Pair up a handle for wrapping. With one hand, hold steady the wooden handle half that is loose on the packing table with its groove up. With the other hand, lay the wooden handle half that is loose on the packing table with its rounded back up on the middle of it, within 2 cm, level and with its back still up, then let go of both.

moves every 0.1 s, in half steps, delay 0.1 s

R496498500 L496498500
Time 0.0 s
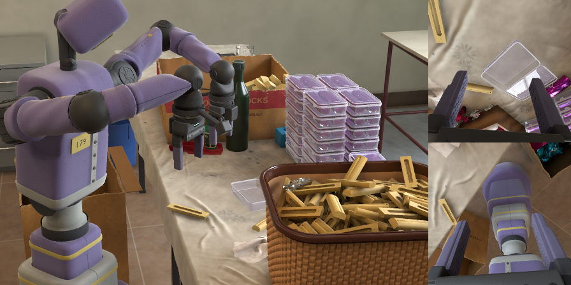C523 R487667603500600500446500416068e439626574 L506690692500600500553500585068e465627728

R494502506 L500500498500504500500
R490508518502500498500 L506504494500510500500
R484520540504498496500 L516508486500524500500
R476530564506498496467 L528514478500538498472
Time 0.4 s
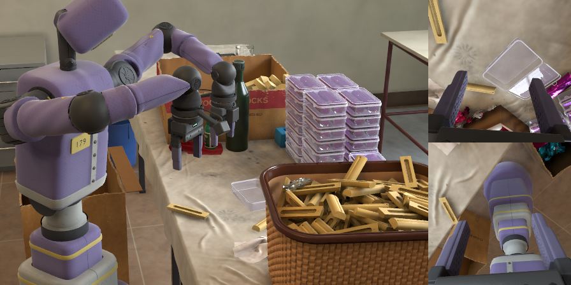C523 R485669608501600501447502415068e439627574 L508691691499600500561500579068e467631727

R471540584508498496500 L538520470500552498500
R465548600510496496500 L548524464500564500500
R463550606510496494500 L552528462500570500500
R463552606510496494500 L554530460500572498500
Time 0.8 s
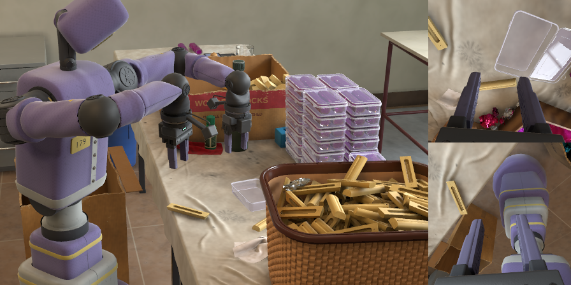C523 R479680629505600507449508414035e444631579 L519697683499600500590501543040e477652721

R463556606512496494500 L554530458500574498500
R463558604512496494500 L554532456500574498500
R463564600512496496500 L554536458500572498500
R465570596510496496500 L554540458500572496500
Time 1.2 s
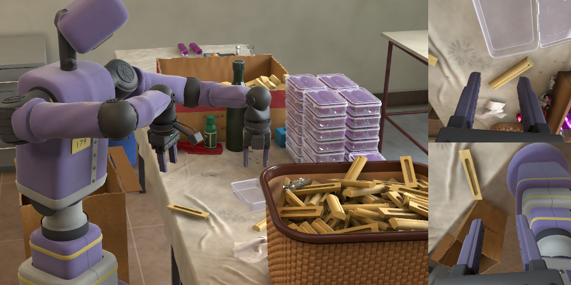C523 R471693651508599515452517414035e451638592 L532705674498600500599502489040e486664706

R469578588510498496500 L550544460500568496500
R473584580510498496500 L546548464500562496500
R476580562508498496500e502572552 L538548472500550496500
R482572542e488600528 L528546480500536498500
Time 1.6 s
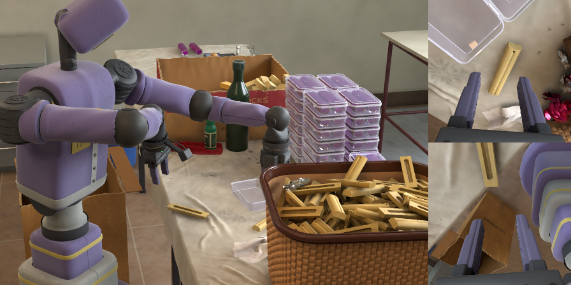C523 R466711669511597520454523414035e453650606 L542716667499600500584501446040e491667691

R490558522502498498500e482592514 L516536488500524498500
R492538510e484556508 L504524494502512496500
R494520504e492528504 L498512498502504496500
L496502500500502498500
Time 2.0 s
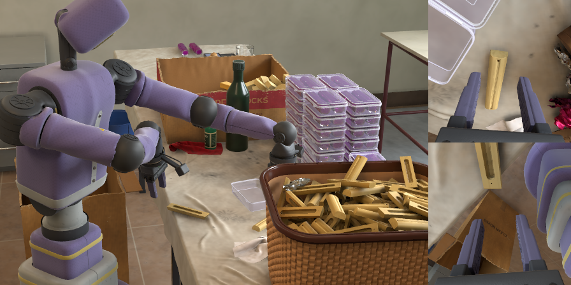C523 R464720672511597521455524414035e450664608 L545722665500600500577501437040e492667684

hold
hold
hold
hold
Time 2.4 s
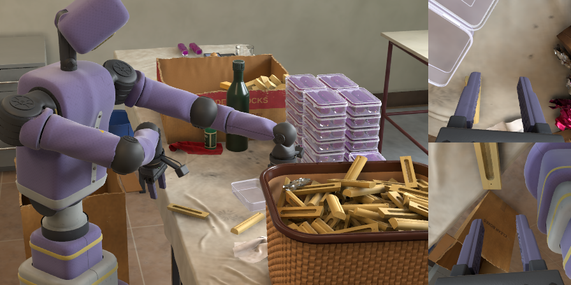C523 R464720672511597521455524414035e450664608 L545722665500600500577500436040e492667684

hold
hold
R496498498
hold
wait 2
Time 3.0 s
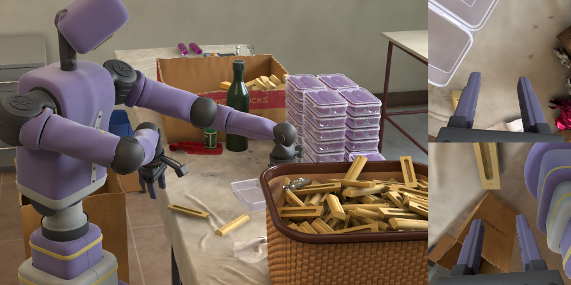C523 R464720672511597521455524414035e450664608 L545722665500600500577500436040e492667684

L480498496
L462498490500498500500
L438500482
L416500477
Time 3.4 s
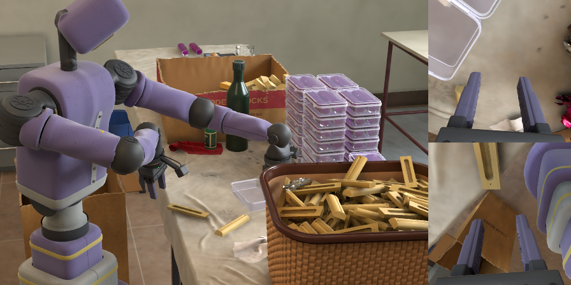C523 R464720672511597521455524414035e450664608 L538723662500600500578500437040e489670692

L410500477
L420502479e482506534
L442502484498498502500
L464500490
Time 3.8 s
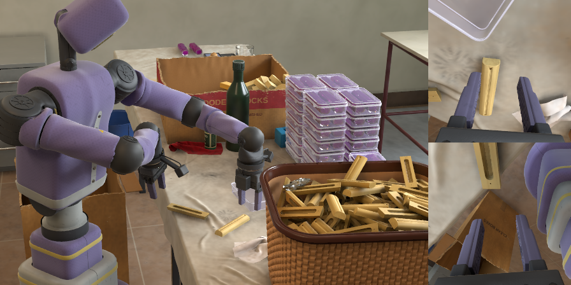C523 R464720672511597521455524414035e450664608 L522723658500600500578500437040e485672701

L482498496
L492498498
hold
hold
hold
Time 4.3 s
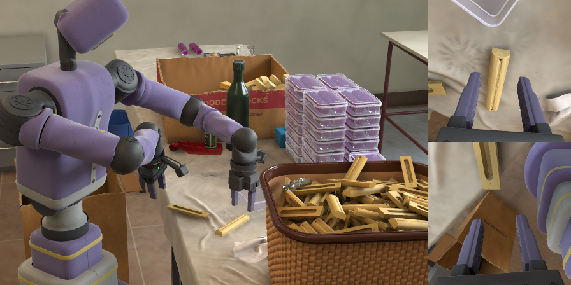C523 R464720672511597521455524414035e450664608 L520723657500600499578500438040e484673701

hold
hold
L496496500
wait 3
R506504502502502498500 L492504494
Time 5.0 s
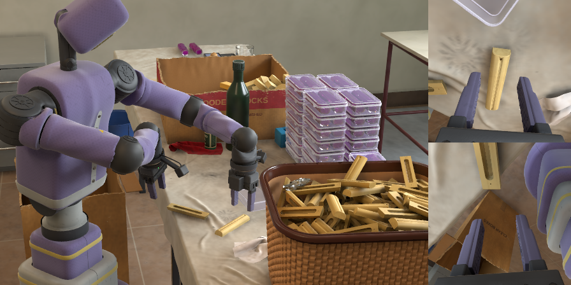C523 R464720672511597521455524414035e450664608 L520723657500600499578500438040e484672701

R514512502e492520504 L488510490502502498500
R520526504e484540510 L486522486
R522536506e476552516 L484530486500502500500
R516536506e474550518 L488530490
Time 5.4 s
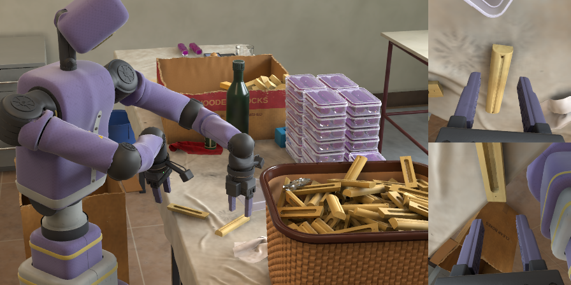C523 R469726673512597522454525415035e447672610 L517728655500600500577500437040e484675700

R508530504e476540516 L492524494
R502522502e482528512 L494516498
R498512500e488516508 L496508498
R498504500
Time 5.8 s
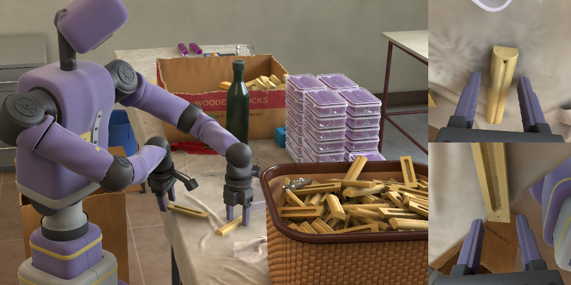C523 R470731674512597522454525415035e443678612 L517732654500600500577500437040e483677698

R498500500500502500500
hold
R498498500500500500465 L498498500500502500460
hold
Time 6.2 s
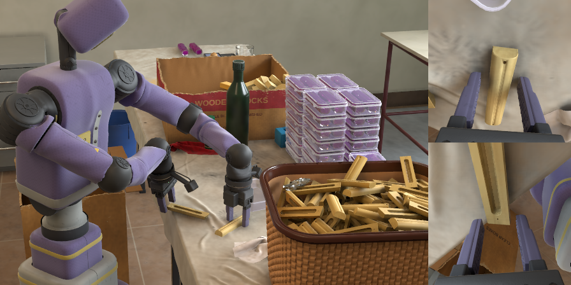C523 R471731674512597522454525415035e443678613 L517733654500600500577500436040e483677698

hold
R496498498 L496498500
hold
hold
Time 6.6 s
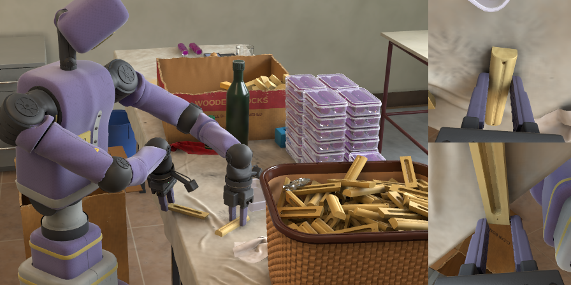C523 R471731674512597522454525415023e443678613 L517733654500600500577500436023e483677698

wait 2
L498486500
L496470500
L490450502500510500500
L484438504500526500500
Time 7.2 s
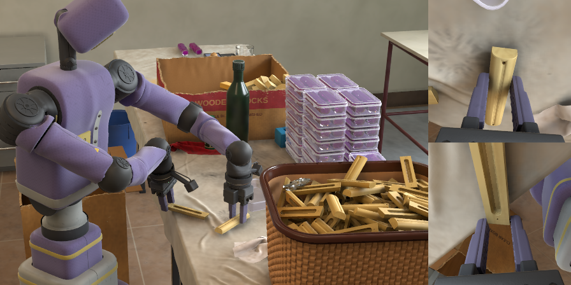C523 R471731674512597522454525415023e443678613 L516728654500600500576500435023e484674700

L472452506500552500500
L460476508500574500500
L454492512502584500500
L454498512502586500500
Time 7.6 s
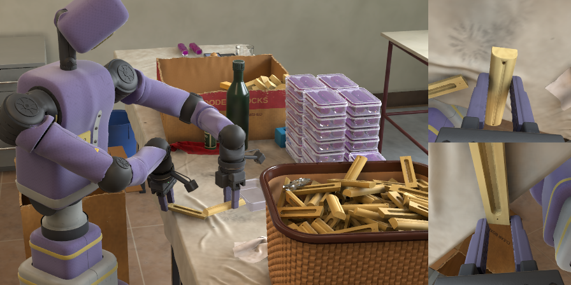C523 R471731674512597522454525415023e443678613 L510720656501600500541500409023e483670706

L454502510500584502500
L454504510500580502500
L456506512500570500500
L458512514500558500500
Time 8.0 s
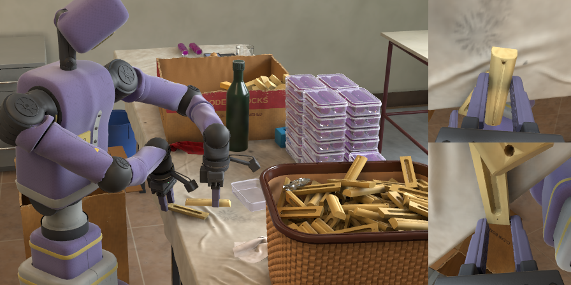C523 R471731674512597522454525415023e443678612 L500721658501600500479500402023e481667711

L460518514500542502500
L466522512500526502500
L476518510500512500500
L484512506
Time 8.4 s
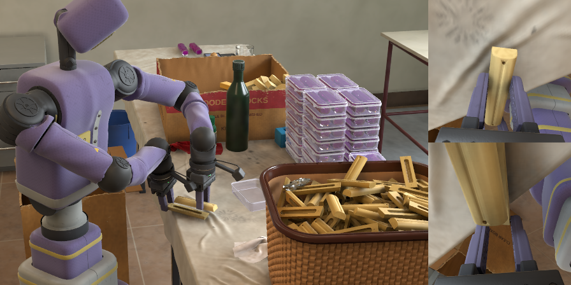C523 R470731674512597522454525415023e443678612 L493725661500600500453500412023e479666714

hold
L496500500
hold
hold
L496502502
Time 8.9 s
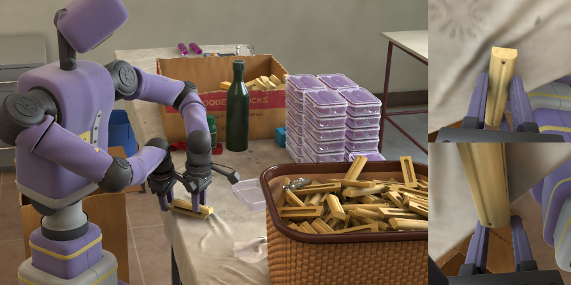C523 R471731674512597522454525415023e443678612 L492727662500600500453500412023e479666715

L496506502
L496508502
L496510502
L496508500
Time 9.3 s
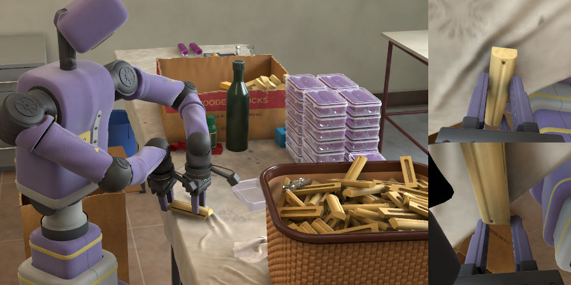C523 R471731674512597522454525415023e443678612 L491729662500600500453500412023e478667715

hold
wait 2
L498500500500500500517
hold
hold
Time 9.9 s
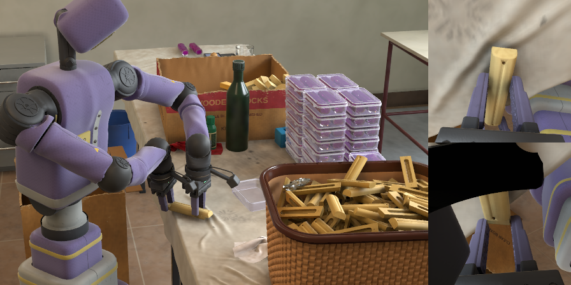C523 R471731674512597522454525415023e443678612 L491729662500600500453500412026e478667715

hold
hold
hold
R498498500500500500512
hold
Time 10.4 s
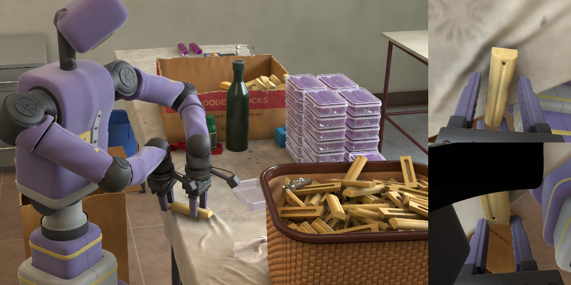C523 R471731674511597522454525415023e443678613 L491729662500600500453500412040e478667715

hold
hold
R494492498 L496492500
R490480498 L496482500
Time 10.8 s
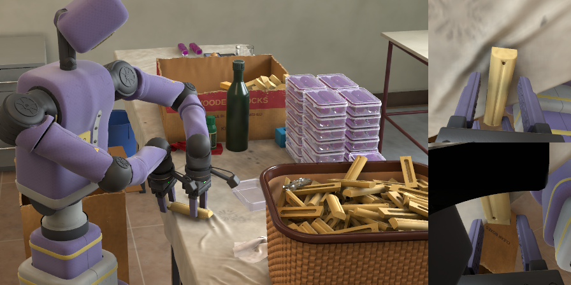C523 R470731674511597522454525415035e443678612 L491729662500600500453500412040e478667715

R480462498 L498464498
R470440496 L502444496
R464428496500500498533 L506436494502500500528
R462430498 L512440492
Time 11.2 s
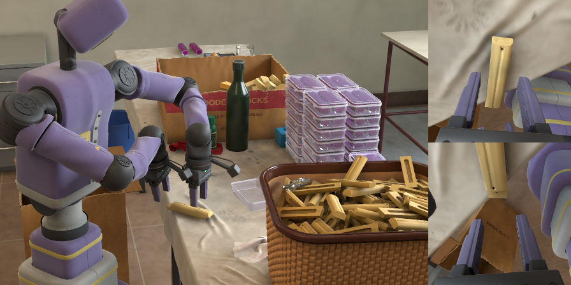C523 R465719673512597522454525415035e445675609 L492718662500600500453500412041e480663715

R468444498 L512452492
R478464498 L506468496
R488480500 L502482498
R494492500 L500492498
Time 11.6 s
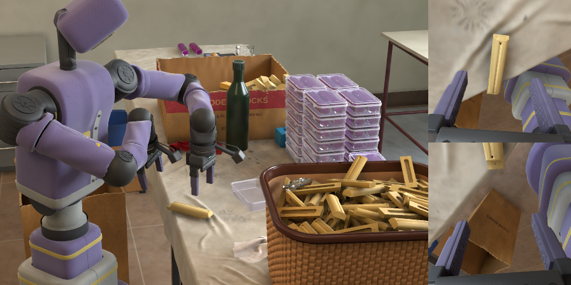C523 R460710673512597522454525415068e447672608 L494711661500600501453500412068e481661714

hold
hold
hold
hold
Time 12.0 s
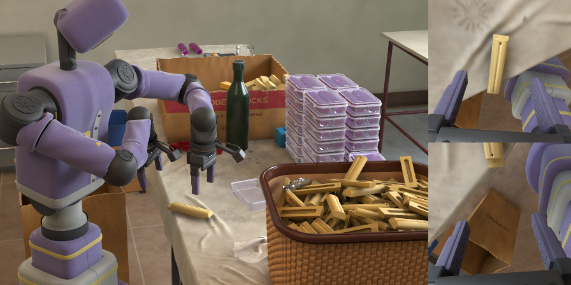C523 R460710673512597522454525415068e447672608 L494711660500600501453501412068e481661714

hold
hold
hold
hold
